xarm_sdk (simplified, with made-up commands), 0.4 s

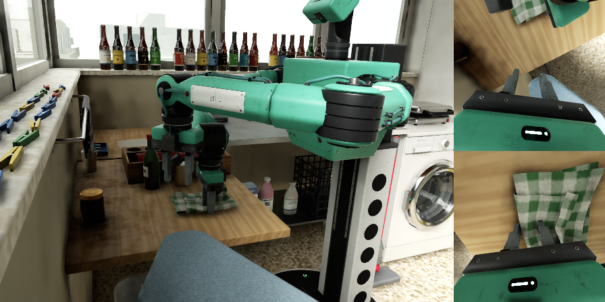R 503 65 15, 0 -4 -100, -5 -100 4, 37. L 619 166 151, 0 0 -100, -73 68 0, 43. Camera 828 925 450, -38 -88 -28, -92 39 3
right.set_servo_cartesian([503.3, 64.6, 14.5, 177.8, -0.4, -2.9])
right.set_gripper_position(283)
left.set_servo_cartesian([619.1, 165.8, 151.4, -180.0, -0.1, -133.0])
left.set_gripper_position(333)

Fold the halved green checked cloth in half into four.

right.set_servo_cartesian([503.1, 59.6, 12.7, 177.6, -0.3, -2.9])
right.set_gripper_position(205)
left.set_servo_cartesian([619.4, 166.4, 151.1, -180.0, -0.2, -133.0])
